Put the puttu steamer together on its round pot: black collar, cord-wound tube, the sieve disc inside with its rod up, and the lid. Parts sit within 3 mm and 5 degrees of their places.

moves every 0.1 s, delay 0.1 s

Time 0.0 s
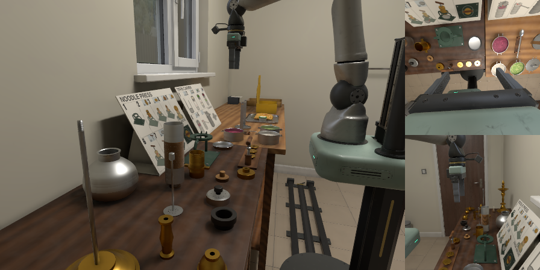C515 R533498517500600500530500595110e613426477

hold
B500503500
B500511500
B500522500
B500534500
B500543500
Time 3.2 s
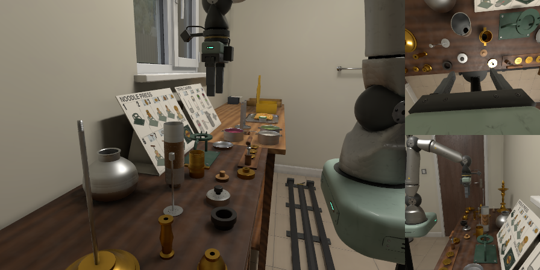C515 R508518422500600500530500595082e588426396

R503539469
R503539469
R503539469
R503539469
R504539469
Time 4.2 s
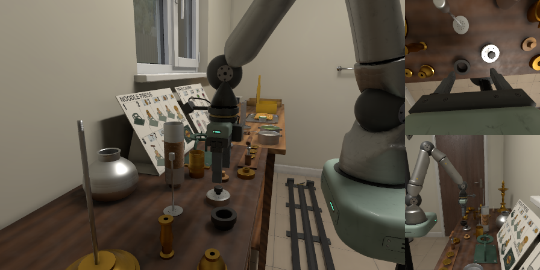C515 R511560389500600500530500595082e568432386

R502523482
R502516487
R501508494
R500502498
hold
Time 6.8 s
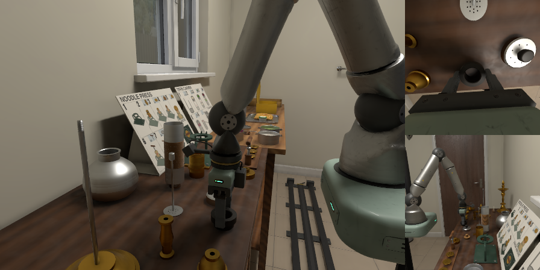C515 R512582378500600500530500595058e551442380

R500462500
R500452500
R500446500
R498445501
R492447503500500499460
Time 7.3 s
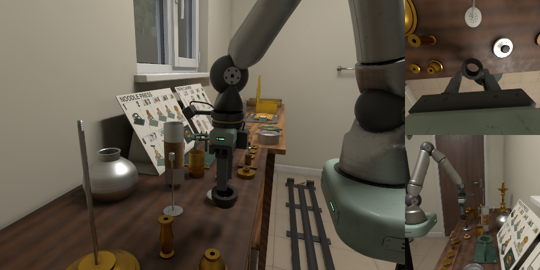C515 R512561378500600500530500595051e569432383

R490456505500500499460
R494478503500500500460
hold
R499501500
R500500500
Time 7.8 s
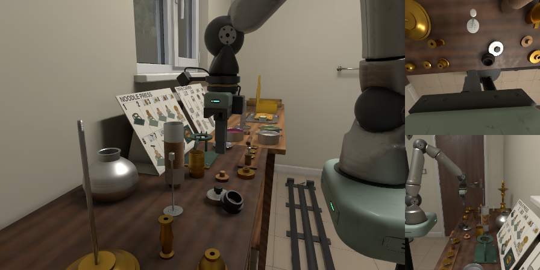C515 R509543380500600500530500595000e580428387

hold
hold
hold
R502507504499503498540
R505514508497506496540
R507520511495509493540
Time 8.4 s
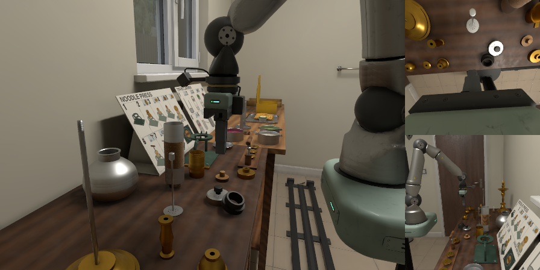C515 R510544380501600499532500595000e579428387

R509522512495511492540
R509522511494512491540
R508520510494513490514
R507519510494513490500
R507519510494513490500
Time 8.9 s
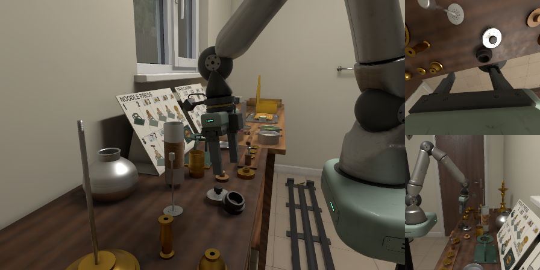C515 R514555386513598488549504587084e567432388

R508519510493513490500
R507520509493513490500
R507521509494512491500
R506520509496511492500
R505518507497508494500
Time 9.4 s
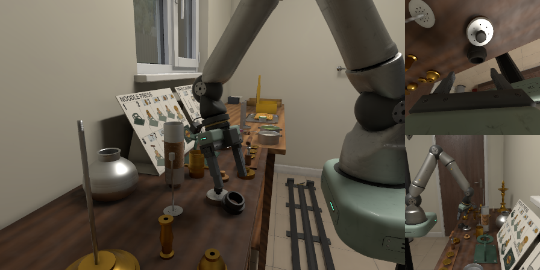C515 R518565391526592471570502572084e553440393

R503515504497505496500
R501509502
R500503501500501500500
hold
hold
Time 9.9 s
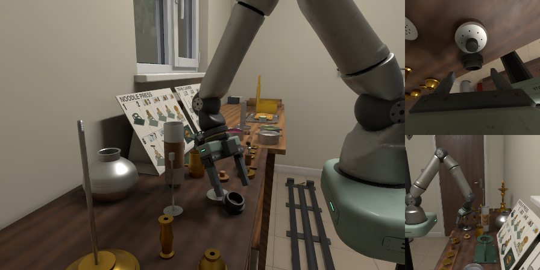C515 R520573394530588463577500564084e546444396

R500507500500499500500
R500515500500498500500
R500519500500498500500
R501520500500498500500
R500517500500499500500
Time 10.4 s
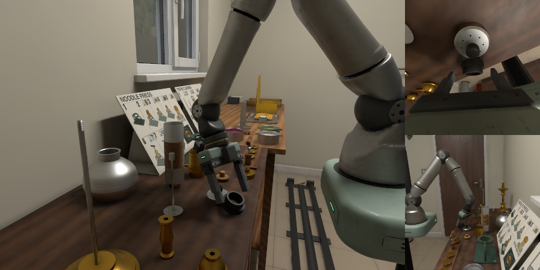C515 R520579394531588464576500565084e542448397

R500513500
R500507500
hold
hold
hold
R500500500500500500460
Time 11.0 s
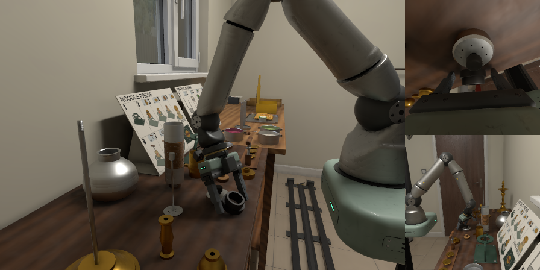C515 R520584393531588464575500566084e538451398

R500500500500500500460
R500500500500500500460
R500500500500500500490
R500500500500500500490
R500500500500500500490
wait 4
R500493500502501501500
R499485499504502502500
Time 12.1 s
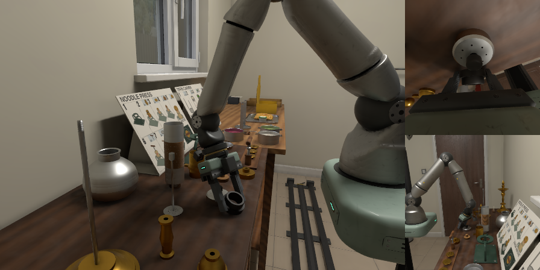C515 R520584393531588464575500566058e538451398

R498482496509505504500
R497484493513507505500
R497486490514507505500
R495490489515507506500
R494493487515508506500
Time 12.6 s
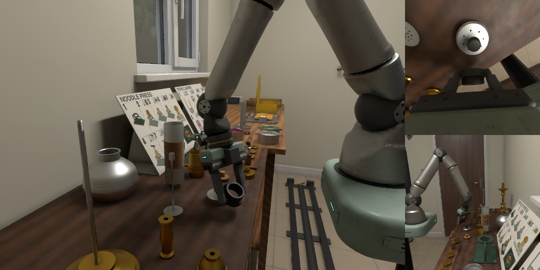C515 R519577391523594476581495559058e549442388

R495495486515508506500
R495497487515508507500
R495498487515508507500
R495499487515508506500
R495499487515508506500
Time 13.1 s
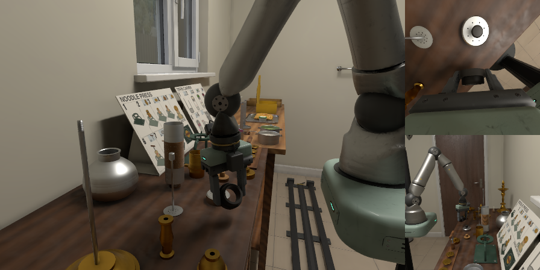C515 R516574384509599505590490542058e559439371

R495500487515507506500
R495500487515507507500
R494501487515508507500e517520449
R495501487515508506500
R495503486515508506500
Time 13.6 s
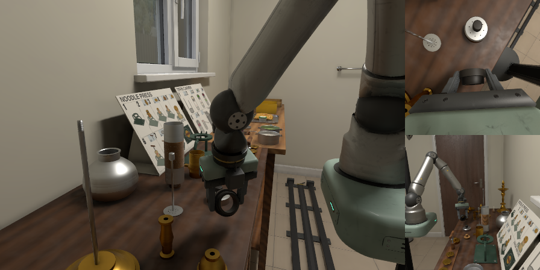C515 R513573377501595532596491525058e566446347

R494504486515508507500
R494505486515507507500
R495507487514507506500
R497510490511506505500
R498511494508504503500
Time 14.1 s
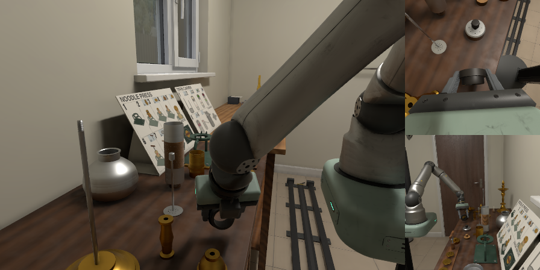C515 R510576369497582557600497509058e574464322

R499511497505502502500
R499510499502501501500
R500506500
R500502500
hold
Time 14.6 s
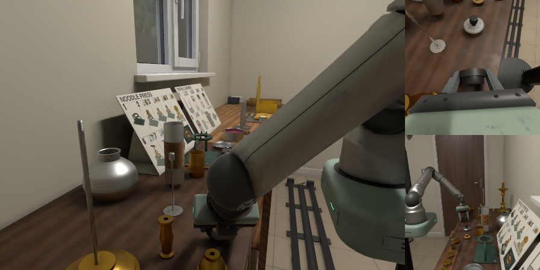C515 R509581367497577564600500504058e574473315

hold
R500500500500500500521
hold
hold
hold
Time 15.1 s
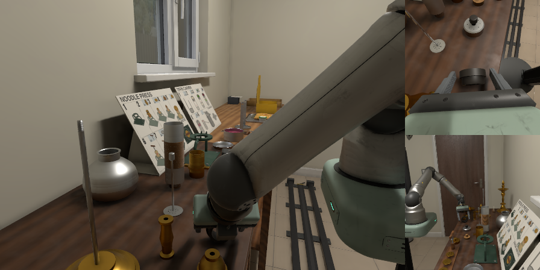C515 R509581367497577564600500504079e574473315

hold
hold
R500500500496500500500
R500500499492500499500
R500500500488500499500
R500500500485500499500
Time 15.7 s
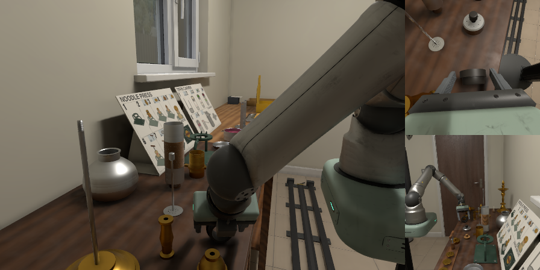C515 R509581367498582558600500504079e573470318

R500500500483500499500
R500500500482500499500
R500500500481500498500
R500499500482500498500
R500499500482500499500
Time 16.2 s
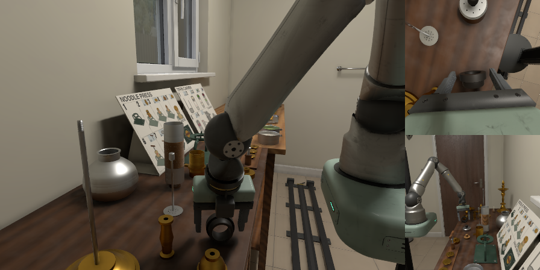C515 R509581367499595531600500504079e564454338

R501500499482500499500
R500500500482501499500
R500499500482501498500
R500499500481500498500
R500499499481500499500
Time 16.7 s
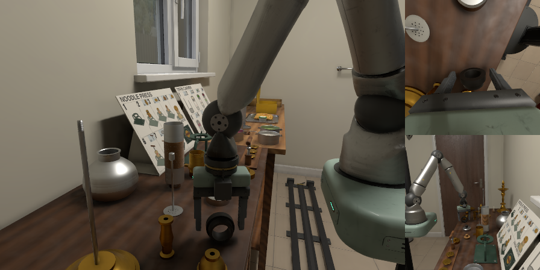C515 R509581367501600495600500504079e554444364

R500499499482500499500
R500499499482500499500
R500500500481500498500
R501500500481500498500
R500500499481500499500
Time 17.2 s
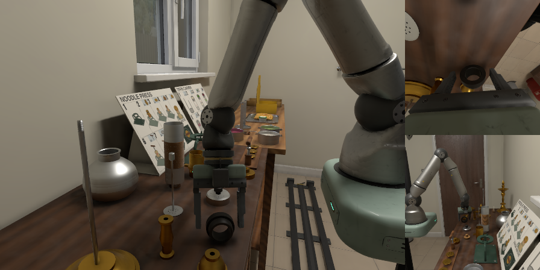C515 R509581367502592461600500504079e547444390

R500499500482500499500
R500499500483500499500
R500499499485500499500
R500499500488500499500
R500500500492500499500
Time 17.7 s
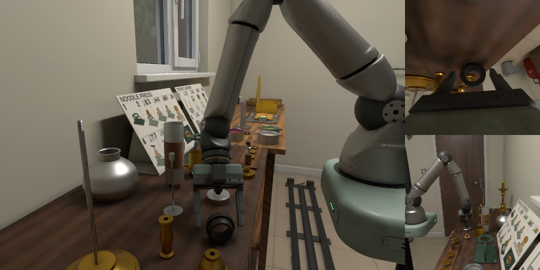C515 R509580366503576435600500504079e540450407

R500500500496500500500
hold
hold
hold
R500500500500500500460
R500500500500500500460
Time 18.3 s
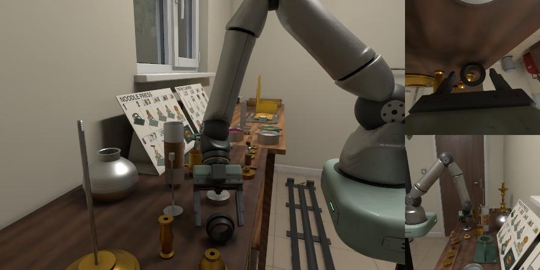C515 R509580366503572431600500504079e539453411

R500500500500500500460
R500500500500500500490
R500500500500500500490
R500500500500500500490
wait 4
R500489500
R500476500
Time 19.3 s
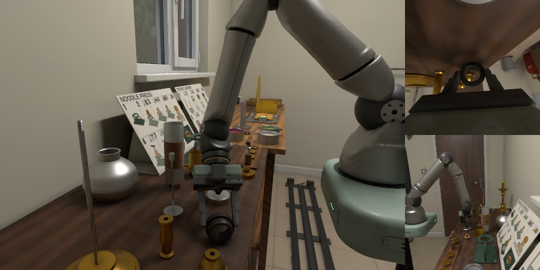C515 R509580366503572431600500504058e539453411

R500462500
R500452500
R501447501504498501500
R500447502508496504500
R497449503512495506500
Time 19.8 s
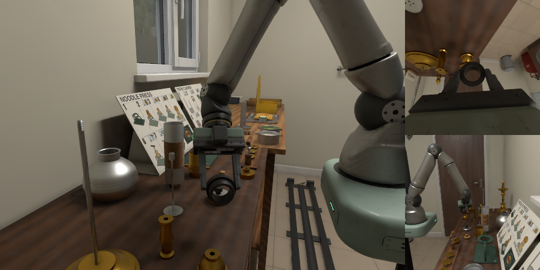C515 R509558367503574433600501505058e556438404

R494453506514494507500
R488459509516493507500
R482465512516493507500
R475474516516493508500
R472482519516493508500
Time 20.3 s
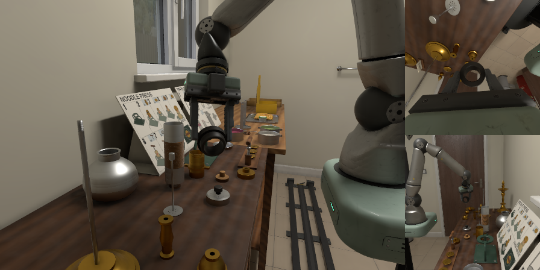C515 R503532372498591458597511520058e578428395

R469491520516493508500
R468497520516493508500
R468502520516494508500
R469505520516493509500
R469507520516493509500
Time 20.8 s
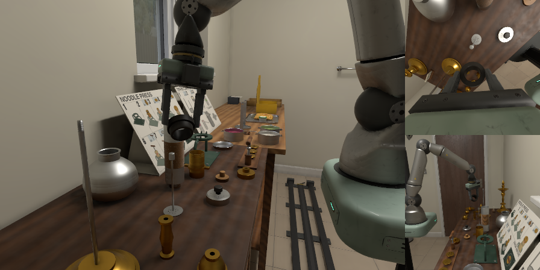C515 R486529384488598487592516537058e574430394

R469508519516493508500
R468508519516493508500
R469509520516494508500
R469509520517493509500
R467508520517493509500
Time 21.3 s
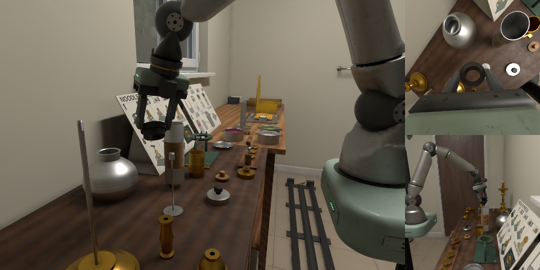C515 R469534395474595515583514553058e564433390

R466508521516493508500
R465509522516493508500
R463510522516493508500
R461511523516493509500
R461512523515494508500
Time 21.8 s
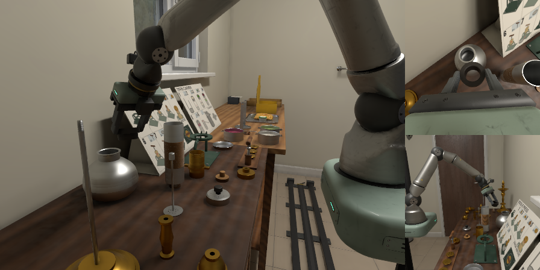C515 R449538407457582538574507567058e552441383

R463513522513495507500
R472513517510496505500
R482511511506497503500
R492506505503498502500
R498503503
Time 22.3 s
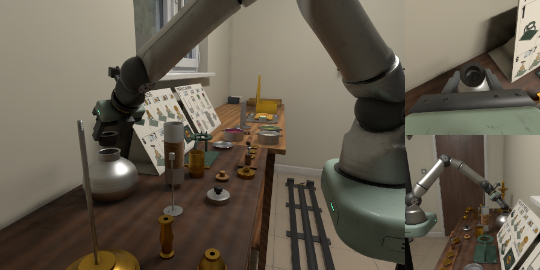C515 R434544417447570548568500574058e540452374

hold
hold
hold
R501507499
R501513499
R500513500
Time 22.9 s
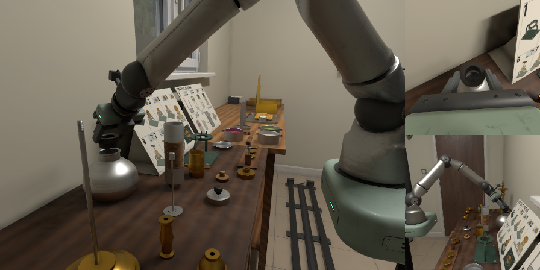C515 R434547417447569549567500574058e539454373

R500509500
R500508500
R500508500
R500508500
R500508499
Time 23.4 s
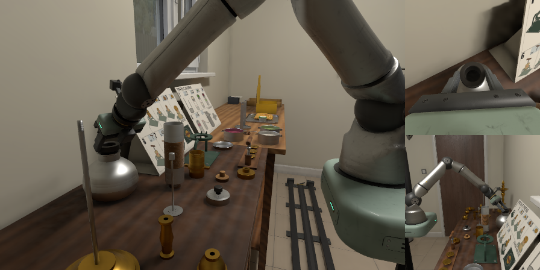C515 R434552417447569549567500574058e536457370

R500505500
hold
hold
R500502500500500499520
hold
hold
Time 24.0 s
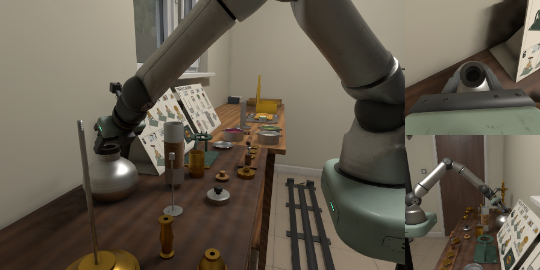C515 R434553417446569549567500574058e535458370

hold
hold
hold
R500489500
R502478501499500499500
R507467502496500496500
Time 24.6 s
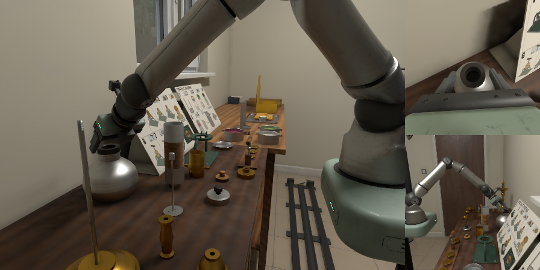C515 R434550416447570548567500574078e536457371

R514460504493499491500
R525462507491498488500
R534469509489498486504
R539478509488497485500
R542485511487497485500
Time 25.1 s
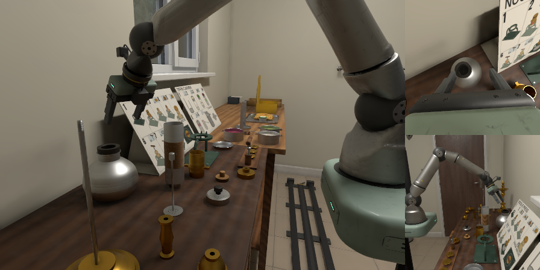C515 R447532420461585535565499576078e549442391

R545490512487498485500
R547493512488498485500
R547497512489498486500
R542501512491498488500
R531508509494499492500
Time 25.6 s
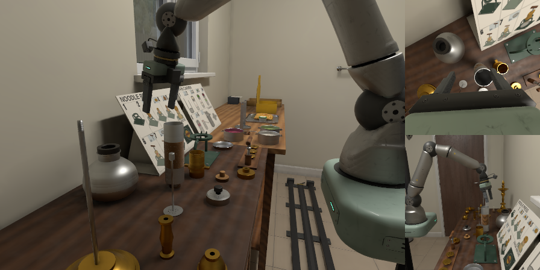C515 R471527425483598514562500579082e562435403

R518512505496500495500
R508508502498500497500
R503504501
hold
hold
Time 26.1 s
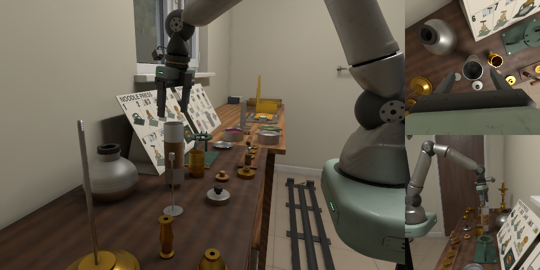C515 R478531427489599508561500579082e565434405

R500509500
R500519500
R499526501
R500528501
R500523500
